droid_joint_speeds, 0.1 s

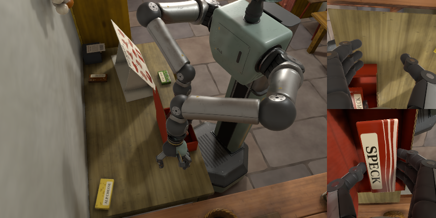R joints 109 3 -113 110 -63 11 34, 408 38 955, 0 0 -100, -95 31 0, 54, tips 0 -37 145, 23 35 147, 0 35 147, -23 34 146. L joints 116 32 -123 100 -72 11 -47, 570 229 1011, 10 10 -99, 93 -36 6, 74, tips 0 47 145, 23 -44 147, 0 -45 147, -23 -44 147. Torso joints 766. Base. Camera 846 588 1961, -33 -51 -79, -85 53 1

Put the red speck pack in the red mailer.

[-0.32, -0.09, -0.22, -0.18, 0.13, -0.29, -0.12, 0.69, 0.000, 0.000, 0.000, 0.000, 0.000, 0.000, 0.000, 0.000, 0.000, 0.000, 0.000, 0.000, 0.01, 0.01, 0.00, 0.02, 0.00, -0.01, 0.01, 0.42, 0.000, 0.000, 0.000, 0.000, 0.000, 0.000, 0.000, 0.000, 0.000, 0.000, 0.000, 0.000, 0.000, 0.000, 0.000, 0.00]
